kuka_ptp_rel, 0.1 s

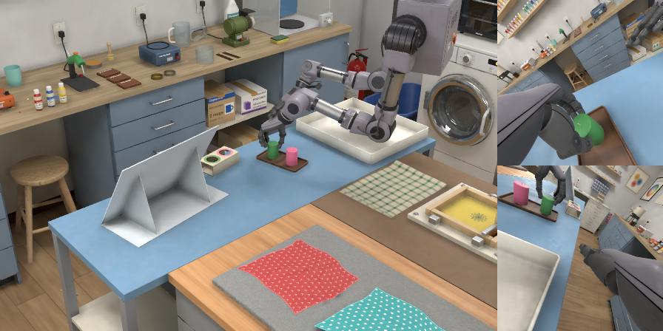R joints 21 -9 76 25 -78 -50, 539 -98 21, -9 9 -99, 60 80 2, 29, tips 55 104 74, 30 142 99, 5 153 101, -20 145 98, -44 122 86. L joints 2 -5 105 0 -71 -8, 490 232 63, 0 0 -100, -99 11 0, 38, tips 15 -21 124, 23 -74 125, 5 -73 125, -13 -67 122, -32 -67 110. Torso joints 661. Base. Camera -384 2301 1212, 37 -79 -49, -90 -43 0

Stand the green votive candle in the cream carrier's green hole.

R: GRIP(28.5)
L: GRIP(22.9)
L: SET_thumb({thumb_x 0.1, thumb_y -1.1, thumb_z -0.6})
